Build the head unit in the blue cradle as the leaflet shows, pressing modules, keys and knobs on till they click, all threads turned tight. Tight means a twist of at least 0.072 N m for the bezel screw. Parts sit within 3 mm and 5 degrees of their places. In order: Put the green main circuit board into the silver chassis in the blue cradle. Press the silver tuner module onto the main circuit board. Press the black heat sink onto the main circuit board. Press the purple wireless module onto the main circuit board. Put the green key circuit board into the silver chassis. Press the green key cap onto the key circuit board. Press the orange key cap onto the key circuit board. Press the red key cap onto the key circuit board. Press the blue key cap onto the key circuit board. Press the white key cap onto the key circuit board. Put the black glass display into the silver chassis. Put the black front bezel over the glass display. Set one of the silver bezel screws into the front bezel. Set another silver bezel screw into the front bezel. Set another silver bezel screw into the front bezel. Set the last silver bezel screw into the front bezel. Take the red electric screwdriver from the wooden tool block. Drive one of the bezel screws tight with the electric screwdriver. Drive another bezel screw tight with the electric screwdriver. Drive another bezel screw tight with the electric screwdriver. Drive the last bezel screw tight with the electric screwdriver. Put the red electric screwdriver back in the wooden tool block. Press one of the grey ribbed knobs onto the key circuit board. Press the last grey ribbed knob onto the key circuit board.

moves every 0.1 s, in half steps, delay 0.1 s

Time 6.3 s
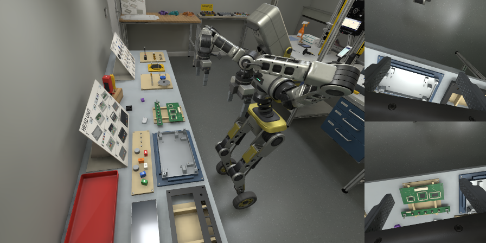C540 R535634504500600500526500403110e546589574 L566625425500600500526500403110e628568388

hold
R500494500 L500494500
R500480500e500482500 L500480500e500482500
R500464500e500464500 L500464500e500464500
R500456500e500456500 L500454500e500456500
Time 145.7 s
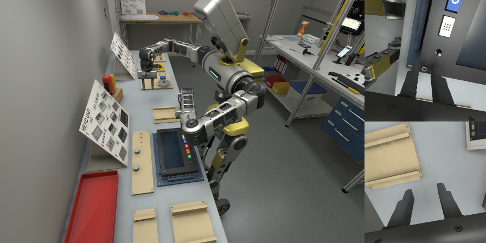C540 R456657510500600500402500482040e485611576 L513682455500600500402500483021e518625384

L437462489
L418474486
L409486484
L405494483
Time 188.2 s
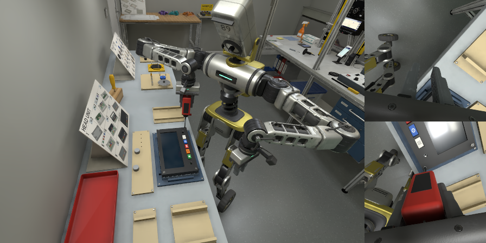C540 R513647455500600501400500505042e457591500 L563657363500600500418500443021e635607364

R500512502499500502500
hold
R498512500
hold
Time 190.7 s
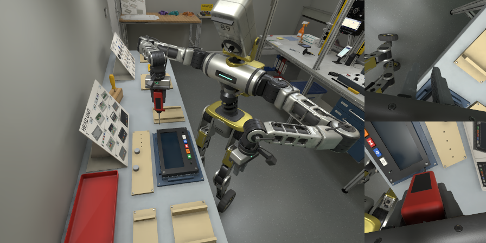C540 R477639449500600500400500504042e456594517 L563657363500600500418500443021e635607364

R498516499
hold
hold
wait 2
R502508500500502498500
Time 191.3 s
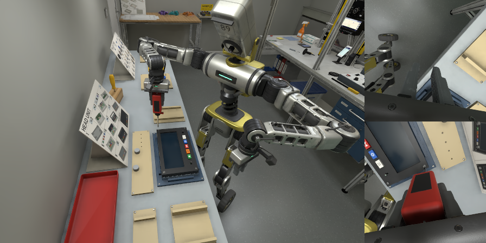C540 R476641449499600500400499504042e456595517 L563657363500600500418500443021e635607364

R502518501
R500522502
R500520500
R502516500
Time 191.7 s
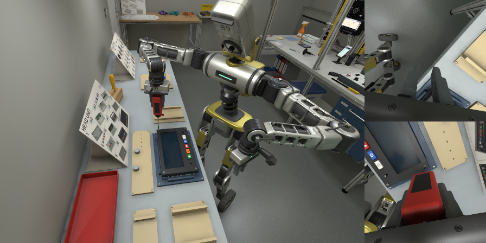C540 R477646449500600500400500505042e455597517 L563657363500600500418500443021e635607364

R500516500
hold
R498518500
R498518500500500500500
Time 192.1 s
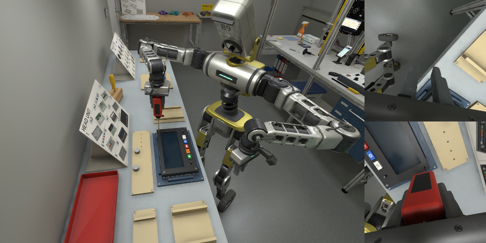C540 R477646449500600500400500505042e455597517 L563657363500600500418500443021e635607364

hold
hold
hold
R498518500
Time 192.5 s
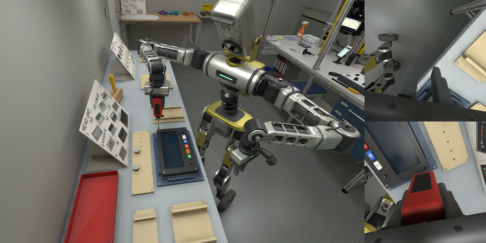C540 R477646449500600500400500505042e455597517 L563657363500600500418500443021e635607364

hold
R498518500
hold
R500518500
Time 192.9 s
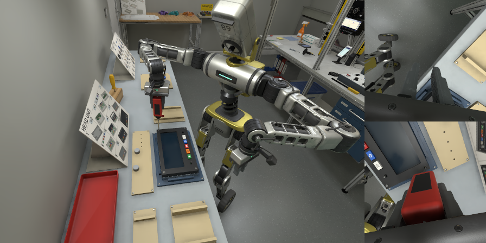C540 R477646449500600500400500505042e455597517 L563657363500600500418500443021e635607364

hold
R498518500
R498518500
hold
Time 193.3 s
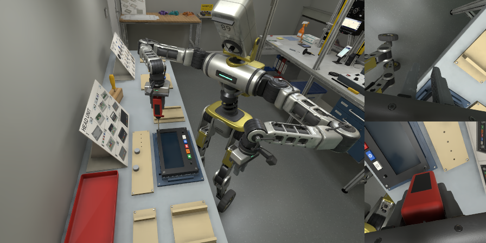C540 R477647449500600500400500505042e455597517 L563657363500600500418500443021e635607364

R498518500
hold
R498518500
hold
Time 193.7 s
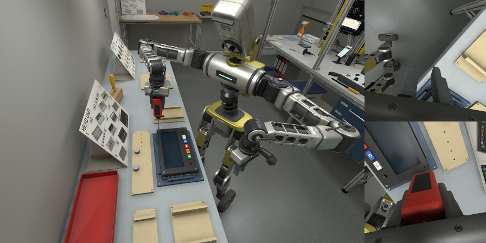C540 R477647449500600500400500505042e455597517 L563657363500600500418500443021e635607364

hold
hold
hold
hold
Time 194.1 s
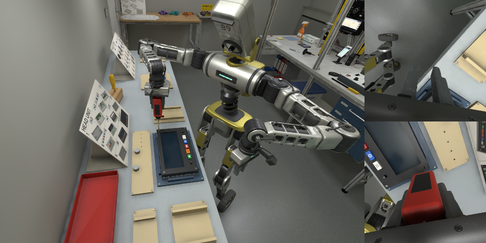C540 R477647449500600500400500505042e455597517 L563657363500600500418500443021e635607364

hold
hold
hold
hold
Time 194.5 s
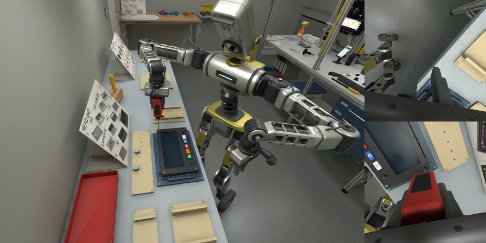C540 R477647449500600500400500505042e455597517 L563657363500600500418500443021e635607364

hold
hold
hold
hold
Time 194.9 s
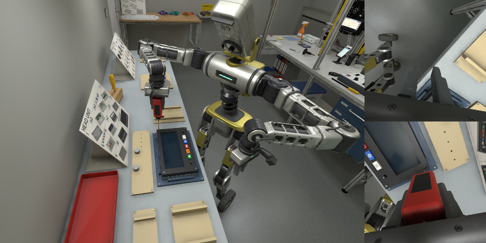C540 R477647449500600500400500505042e455597517 L563657363500600500418500443021e635607364

hold
hold
hold
hold
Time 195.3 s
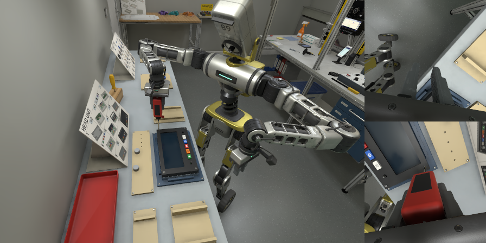C540 R477647449500600500400500504042e455597517 L563657363500600500418500443021e635607364

hold
hold
R498504500
R498498500500504500500
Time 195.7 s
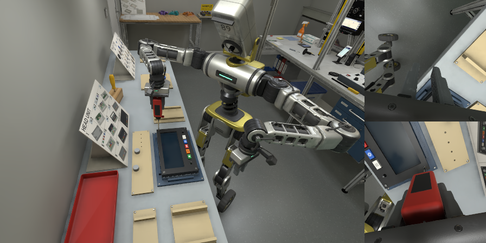C540 R477647449500600500400500503042e455597517 L563657363500600500418500443021e635607364

R498496500500494500500
R500492500500484500500
R500474500500486502500
R497456503
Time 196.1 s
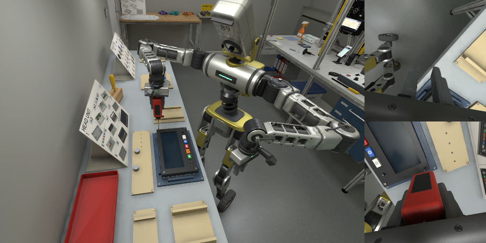C540 R477647449501600500400501497042e455597518 L563657363500600500418500443021e635607364

R480444518
R459442533
R444452547
R435466554
